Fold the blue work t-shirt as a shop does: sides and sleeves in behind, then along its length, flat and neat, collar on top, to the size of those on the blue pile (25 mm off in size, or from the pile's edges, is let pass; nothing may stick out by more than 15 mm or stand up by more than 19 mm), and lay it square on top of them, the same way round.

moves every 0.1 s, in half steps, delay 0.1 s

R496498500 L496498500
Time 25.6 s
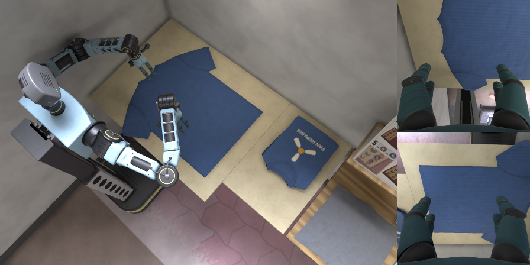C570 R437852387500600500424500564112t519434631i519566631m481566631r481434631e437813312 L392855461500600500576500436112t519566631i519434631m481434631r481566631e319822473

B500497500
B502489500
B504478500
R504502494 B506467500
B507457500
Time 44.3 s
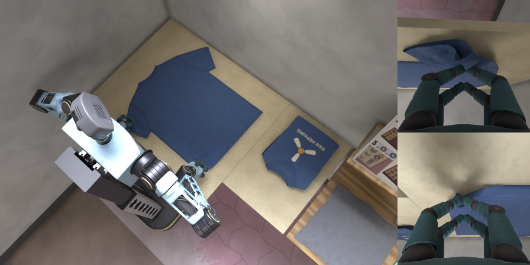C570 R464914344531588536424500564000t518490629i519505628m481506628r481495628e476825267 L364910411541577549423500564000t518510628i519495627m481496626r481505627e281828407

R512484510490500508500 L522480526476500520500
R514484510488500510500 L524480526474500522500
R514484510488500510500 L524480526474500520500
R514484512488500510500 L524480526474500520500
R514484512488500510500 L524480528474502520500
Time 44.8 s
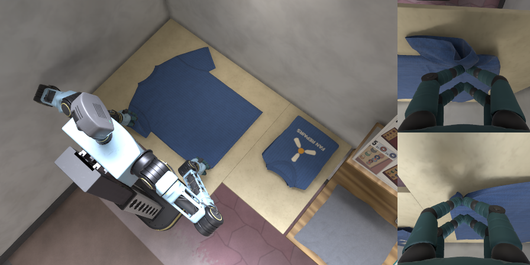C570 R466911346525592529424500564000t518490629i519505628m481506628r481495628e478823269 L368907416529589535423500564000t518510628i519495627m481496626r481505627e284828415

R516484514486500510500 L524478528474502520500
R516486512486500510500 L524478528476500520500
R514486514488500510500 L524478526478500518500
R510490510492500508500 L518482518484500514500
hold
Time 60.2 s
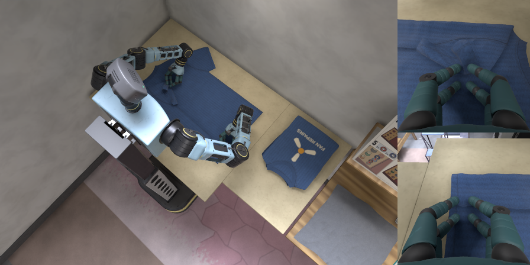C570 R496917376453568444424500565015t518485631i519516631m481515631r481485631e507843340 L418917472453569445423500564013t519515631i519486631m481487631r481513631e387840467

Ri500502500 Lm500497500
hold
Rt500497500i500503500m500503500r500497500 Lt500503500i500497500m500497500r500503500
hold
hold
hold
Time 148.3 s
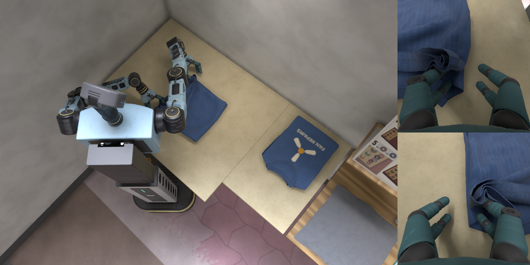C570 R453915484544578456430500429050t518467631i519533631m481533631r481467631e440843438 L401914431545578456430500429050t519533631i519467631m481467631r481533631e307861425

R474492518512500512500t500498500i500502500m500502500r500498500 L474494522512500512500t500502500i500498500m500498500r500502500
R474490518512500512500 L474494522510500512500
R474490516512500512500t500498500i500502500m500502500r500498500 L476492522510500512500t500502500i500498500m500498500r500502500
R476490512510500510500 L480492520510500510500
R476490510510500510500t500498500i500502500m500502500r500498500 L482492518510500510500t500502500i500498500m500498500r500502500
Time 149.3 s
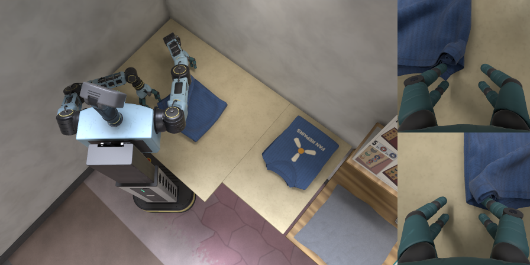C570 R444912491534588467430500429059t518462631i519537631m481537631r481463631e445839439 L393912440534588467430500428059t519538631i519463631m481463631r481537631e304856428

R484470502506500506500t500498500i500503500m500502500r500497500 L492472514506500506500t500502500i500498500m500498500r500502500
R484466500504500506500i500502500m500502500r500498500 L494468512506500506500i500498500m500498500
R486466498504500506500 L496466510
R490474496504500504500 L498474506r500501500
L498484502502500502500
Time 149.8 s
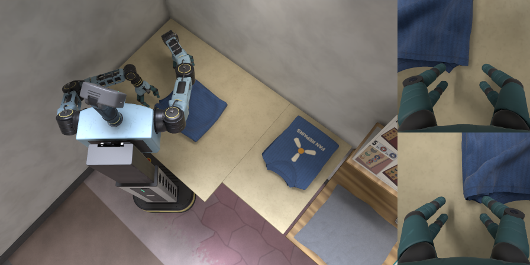C570 R441907492530591471430500428063t518460631i519540631m481539631r481460631e451837439 L391907443530591471430500429063t519540631i519461631m481461631r481539631e304853430

R498492496 L500494500
hold
hold
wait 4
R502498494
hold
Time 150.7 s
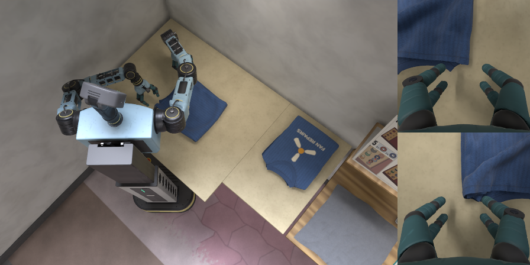C570 R440905492529591472430500429064t518460631i519540631m481540631r481460631e453836439 L391905443529591472430500429063t519540631i519460631m481460631r481540631e304852431

hold
hold
hold
R496500496502502504500i500499500m500499500r500501500
R490504492504502508500t500507499i500489499m500489499r500511499
R486506490506504514500t500504500i500496500m500496500r500504500
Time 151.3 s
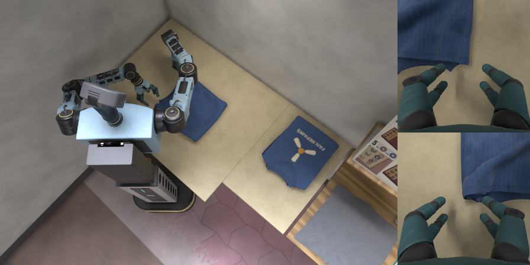C570 R440905492529591472430500429064t518460631i519540631m481540631r481460631e454836439 L391905443529591472430500429063t519540631i519460631m481460631r481540631e304852431

R482508486508504516500t500510499i500485498m500485498r500515498
R480508486510506518500t500503500i500499500m500499500r500501500
R478508484512506520500t500509499i500486498m500486498r500514498
R476510484512508522500t500501501i500502501m500502501r500498501
R476510482512508522500i500500501m500501501r500500501
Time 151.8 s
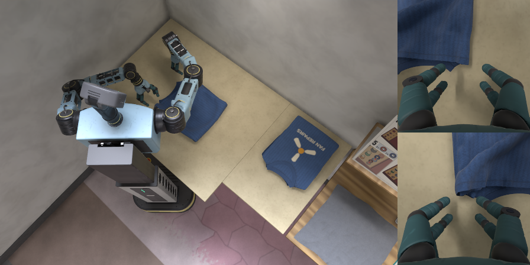C570 R437907490519595476428497431044t518469631i519529631m481529630r481471630e461838436 L391905443529591472430500429063t519540631i519460631m481460631r481540631e304852431

R476508482510506522500t500500501i500503501m500503501r500497501
R478508484510506520500t500501500i500499500r500500501
R482506486510506518500t500509498i500487497m500487497r500512497
R484508488508506516500t500503500i500498500m500497500r500502500
R490512490t500511497i500485496m500485496r500516496
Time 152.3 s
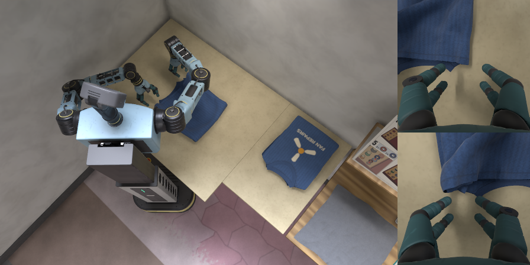C570 R432909488504598483426492434038t518472631i519526631m481527631r481473631e469840433 L391905443529591472430500429063t519540631i519460631m481460631r481540631e304852431

R496518492t500498501i500504501m500503501r500497501
R500526492m500504501r500496501
R504532492
R506534492
R506534492
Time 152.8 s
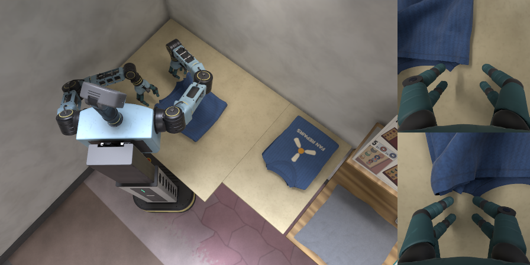C570 R431913486499599485425490435034t518474631i519524631m481524631r481476631e471842431 L391905443529591472430500428063t519540631i519460631m481460631r481540631e304852431

R506532492
R504528494e494506500
R500518492e498502500
R496510488
R494502484
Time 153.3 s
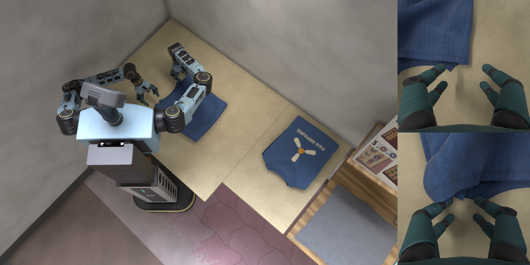C570 R432919485499599485425490435036t518474631i519525631m481526631r481474631e471844430 L391905443529591472430500429063t519540631i519460631m481460631r481540631e304852431

R492498482
R492498478
R490498476
R488498474
R488498474
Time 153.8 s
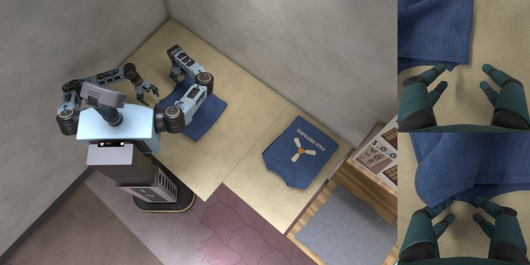C570 R431920482499599485425490435036t518474631i519526631m481526631r481474631e473844429 L391905443529591472430500429063t519540631i519460631m481460631r481540631e304852431

R488498474
R488500472
R486500472
R486498472
R486498474
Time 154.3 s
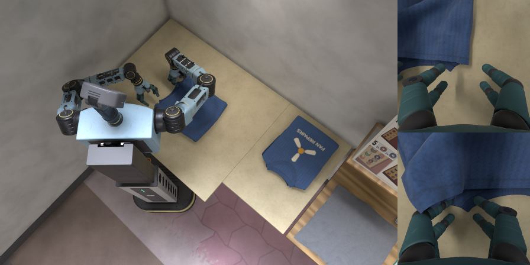C570 R428920477499599485425490435036t518474631i519526631m481526631r481474631e475845427 L391905443529591472430500429063t519540631i519460631m481460631r481540631e304852431

R488498476
R490498476
R490498478
R490498480
R492498484
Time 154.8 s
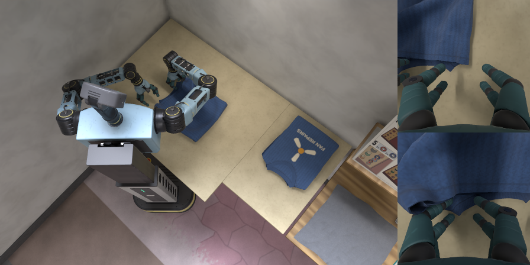C570 R426920473499599485425490435036t518474631i519526631m481526631r481474631e476845426 L391905443529591472430500429063t519540631i519460631m481460631r481540631e304852431

R494500488
hold
hold
hold
hold
hold
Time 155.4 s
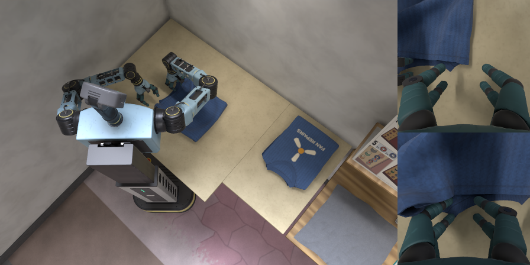C570 R425920471499599485425490435036t518474631i519526631m481526631r481474631e477846426 L391905443529591472430500429063t519540631i519460631m481460631r481540631e304852431

hold
R498498500
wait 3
R496498504
R494496508
R490494516
R488494520
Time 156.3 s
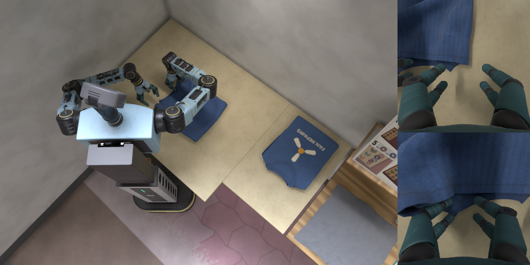C570 R425920472499599485425490435036t518474631i519526631m481526631r481474631e476846426 L391905443529591472430500429063t519540631i519460631m481460631r481540631e304852431

R486494524
R484494526
R484492526
R484492526
R486492522
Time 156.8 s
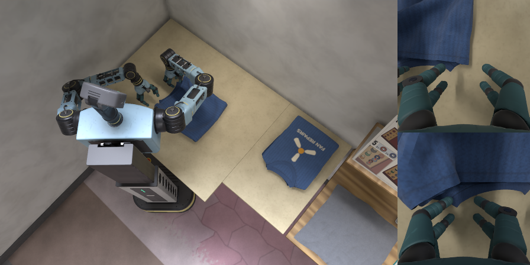C570 R422919477499599485425489435036t518474631i519526631m481526631r481474631e472846429 L391905443529591472430500429063t519540631i519460631m481460631r481540631e304852431

R488494518t500499500i500502500m500502500r500498500
R494492516500498498500
R500488516498498496500t500497500i500504500m500504500r500497500
R506484520496498492500m500503500
R510480522496496488500t500496500i500504500m500504500r500496500
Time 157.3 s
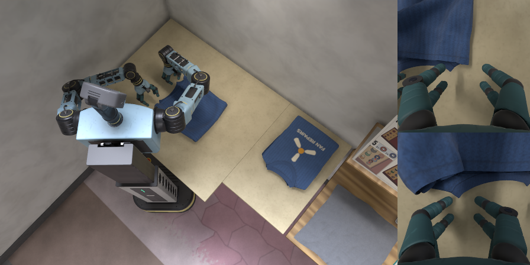C570 R420917481500599484425490434039t518473631i519527631m481528631r481472631e467845431 L391905443529591472430500429063t519540631i519460631m481460631r481540631e304852431

R512476524494496486500
R516474524494496486500t500496500i500504500m500504500r500496500
R518472524492496484500
R520472524492494484500t500497500i500504500m500504500r500496500
R524472522492494482500
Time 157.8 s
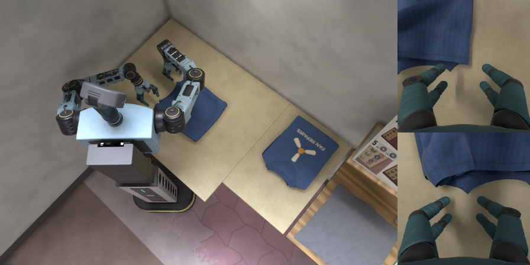C570 R423913486509598480426493433049t518468631i519532631m481532631r481468631e461842435 L391905443529591472430500429063t519540631i519460631m481460631r481540631e304852431

R526472520492494484500t500497500i500504500m500504500r500496500
R528472518492496484500
R530472516492496484500t500496500i500504500m500504500r500496500
R532474514492496484500
R530476512494496484500t500496500i500504500m500504500r500496500
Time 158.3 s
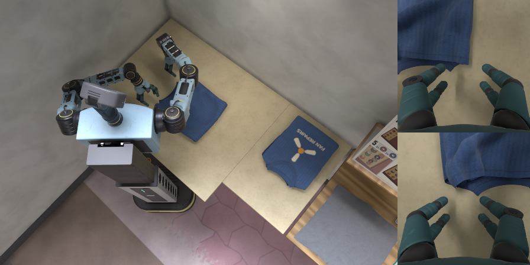C570 R429908490520595475428497431056t518464631i519536631m481536631r481464631e454839438 L391905443529591472430500429063t519540631i519460631m481460631r481540631e304852431

R528478508494496486500
R522480506496496490500
R516486502
R508492500498498496500
hold
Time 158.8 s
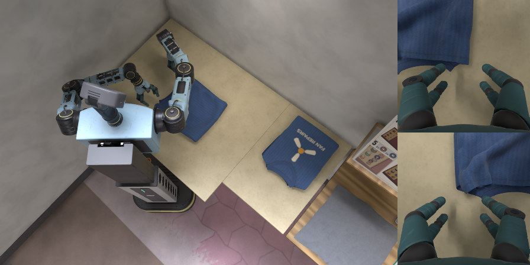C570 R434904492528592472430500429064t518460631i519540631m481540631r481460631e450836439 L391905443529591472430500429063t519540631i519460631m481460631r481540631e304852431

hold
hold
hold
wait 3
R502500494
hold
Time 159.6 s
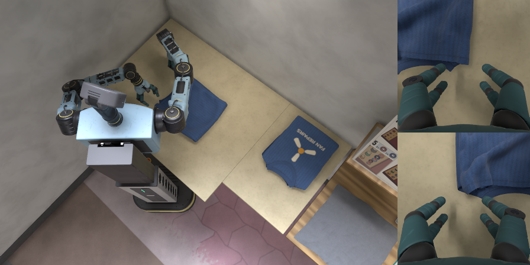C570 R434904493529591471430500429064t518460631i519540631m481540631r481460631e449836440 L391905443529591472430500429063t519540631i519460631m481460631r481540631e304852431

hold
hold
hold
R500496492502508500500i500499500m500499500r500501500 L502498498502508500500
R502494486506516500500t500505500i500492500m500492500r500508500 L504500498504516500500
R504492480508524500500t500502500i500498500m500498500r500502500 L508500498506524500500
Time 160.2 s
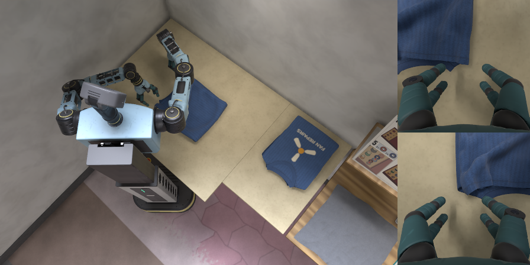C570 R435904492529591471430500429064t518460631i519540631m481540631r481460631e449836439 L391905443529591472430500429063t519540631i519460631m481460631r481540631e304852431

R504492474508528500500t500509499i500486499m500486499r500514499e546496490 L510500496508528500500
R504490472510532500500t500501500i500501500m500501500r500499500 L512500496510532500500
R504490470510536500500i500499500m500499500r500501500 L512500496512534500500
R504490468510538500500t500498500i500504500m500504500r500496500 L512502496512538498500
R506490466512540502500t500501500i500501500m500501500r500499500 L514502496512540498500
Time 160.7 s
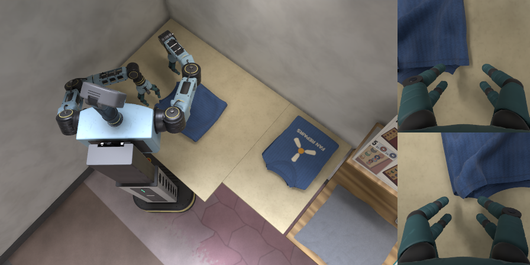C570 R435903488524593472418504444052t518465631i519533631m481533631r481467631e459836438 L393905443524593471418504443063t519540631i519460631m481460631r481540631e308851432

R506490464512544502500 L514502496514544500500
R506490462512546500500t501500500 L516502496514546500500e532484514
R506492462512548500500t500506499i500491499m500491499r500509499 L516502496514546500500
R506494460514548500500t500503500i500497500m500497500r500503500 L516500496514548498500
R506496460514550500500t500510499i500486498m500486498r500514498 L516502494516548498500
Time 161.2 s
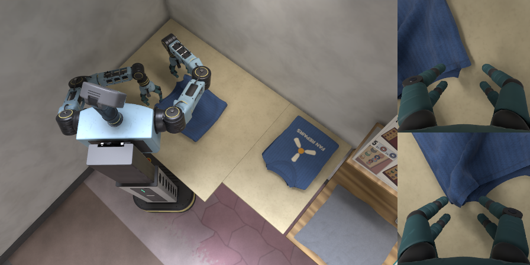C570 R436901482516595475405508470051t519466631i519533631m481534631r481467631e471837433 L396906443516595474405508470063t519540631i519460631m481460631r481540631e314849435

R506498460514550500500t500500501i500500501m500500501r500500501 L514502496516550498500
R506498460514550502500t500499500 L516502494516550500500
R506500460514550502500t500498500i500504501m500504501r500496501 L514502494516550500500
R504502460514550502500m500502500e546498466 L516502494516550500500
R504502460514550500500i500499500m500499500r500502500 L516502496516548500500
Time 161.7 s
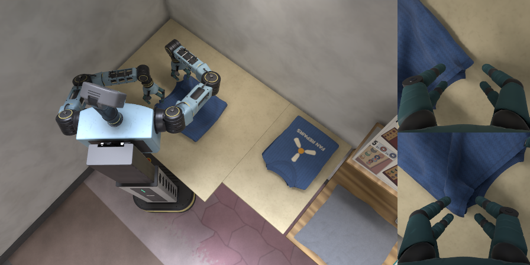C570 R437901474508598481400509505043t518470631i519529631m481529631r481471631e481838426 L399907442509597480401510505063t519540631i519460631m481460631r481540631e320847436

R504504460514548500500t500505499i500492498m500492498r500509498 L516504496514548498500
R504506460514548500500t500503500i500498500m500497500r500502500 L514504496514546498500
R504508462512546500500t500509499i500486497m500487497r500513497 L512504494514546498500
R504508464512544500500t500501501i500500501m500500501r500499501 L512504494514544500500
R504508466512542500500t500504500i500493499m500493499r500507499 L512504494514542500500
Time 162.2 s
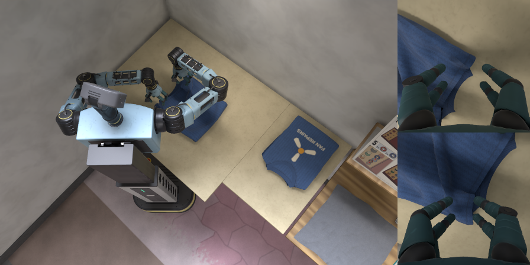C570 R438902467503599489407507537034t519474630i519524630m481524630r481476631e490838418 L402908442504599487408509537063t519540631i519460631m481460631r481540631e324845437

R504508466512540500500t500499501i500504501m500504501r500496501 L512504496512540500500
R502508470510538502500m500503501 L510504496512536498500
R502508470510534502500t500500501i500503501m500503501r500497501 L510506496510534498500
R502508474508530500500t500501500 L508508496510530500500e514488504
R500508478508526500500t500501500 L506510496508526500500
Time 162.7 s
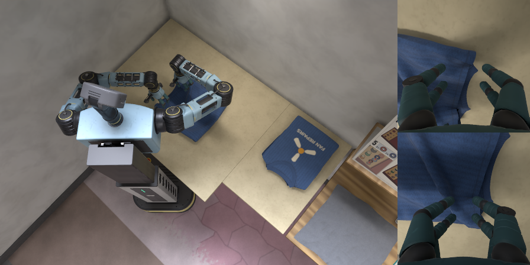C570 R439904461500600496421502561031t518476631i519523631m481523631r481477631e495838412 L405909441502600495421505561063t519540631i519460631m481460631r481540631e328844438

R500512484 L504514496506518500500
R500518490 L502516498
R498526494 L500522498
R498532498500502500500 L498526498
R498536498 L498530498
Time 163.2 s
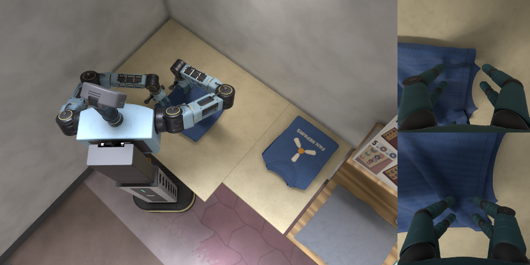C570 R440907459500600500429500570031t518477631i519524631m481524631r481477631e496839409 L406912441502600498429503570063t519540631i519460631m481460631r481540631e330843438

R498538498 L498532498
R498540498 L498532498
R498538498 L498532498
R500534498 L498530498
R500528498 L498524498
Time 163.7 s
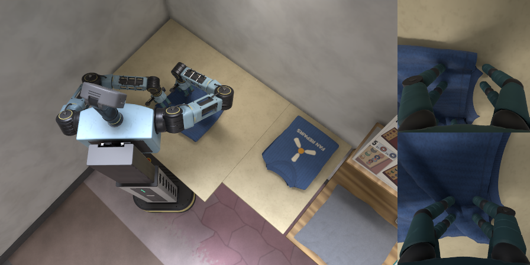C570 R439915459500600500429500570031t518477631i519524631m481524631r481477631e495842409 L406918441502600498429503570063t519540631i519460631m481460631r481540631e330846437

R498520498 L498516498
R498510498
hold
Rm500499500
hold
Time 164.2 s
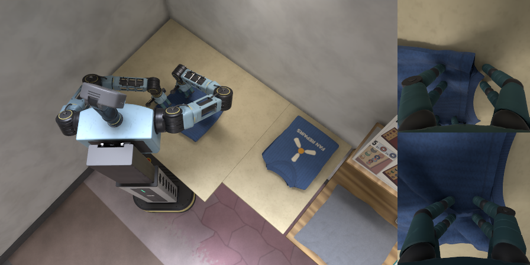C570 R439919459500600500429500570031t518477631i519524631m481524631r481477631e494843409 L406920441502600497429504570063t519540631i519460631m481460631r481540631e330847436

hold
R502500502
R506500506
R510500512 Li500499501
R512500514
R516500516
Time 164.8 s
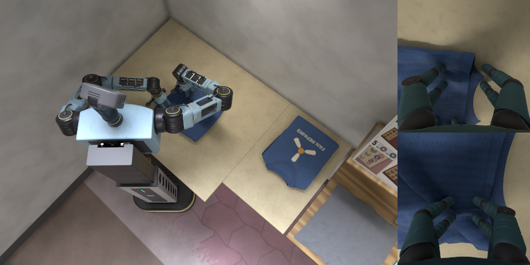C570 R440919460500600500429500570031t518477631i519524631m481523631r481477631e494843409 L406920441503600497429504570064t519540631i519460631m481460631r481540631e330848436

R516500518
R518500518
R520500520r500500499
R520500522
R522500522
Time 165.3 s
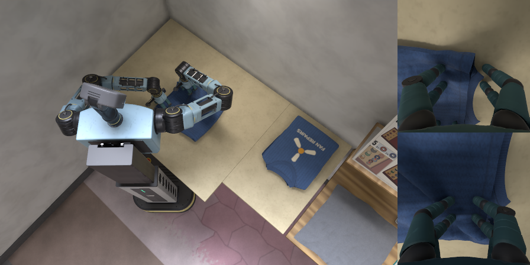C570 R444919463500600500429500570031t518477631i519524631m481523631r481477631e494843410 L406920441503600497429504570064t519540631i519460631m481460631r481540631e330848436

R522500524 Li500499501
R522500522
R522500524r500500501
R522502524
R522502524m500501501
